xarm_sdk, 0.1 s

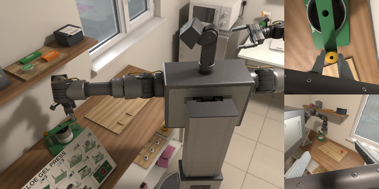R 374 -234 556, -4 99 -15, 92 10 38, 110. L 224 754 145, 0 0 -100, 93 37 0, 29. Base. Camera -723 218 1156, 74 6 -66, 2 -100 -7
right.set_servo_cartesian([374.3, -234.4, 556.2, 111.9, -66.0, 162.2])
right.set_gripper_position(850)
left.set_servo_cartesian([224.2, 753.7, 144.9, 179.8, -0.1, 112.0])
left.set_gripper_position(224)
base.move(0.0, 0.0, 0.0)

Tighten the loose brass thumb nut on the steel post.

right.set_servo_cartesian([374.2, -234.8, 556.2, 111.8, -66.0, 162.2])
left.set_servo_cartesian([224.0, 752.9, 144.8, 180.0, 0.3, 81.5])
left.set_gripper_position(155)
